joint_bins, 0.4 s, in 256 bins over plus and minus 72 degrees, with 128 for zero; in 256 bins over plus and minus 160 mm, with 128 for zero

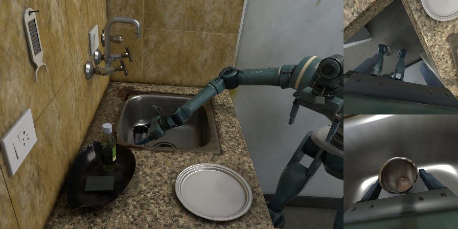R joints 41 70 -65 65 -159 33 -97, 520 -691 753, 57 -58 -58, -70 -71 1, 97. L joints 113 4 -82 92 -66 98 -89, 347 -63 1059, 0 0 -100, 0 -100 0, 110. Torso joints 319. Camera 1224 161 1554, -62 -58 -52, -71 70 7

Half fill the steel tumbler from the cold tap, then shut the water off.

128 130 128 131 128 129 129 224 128 128 128 128 128 128 128 255 128
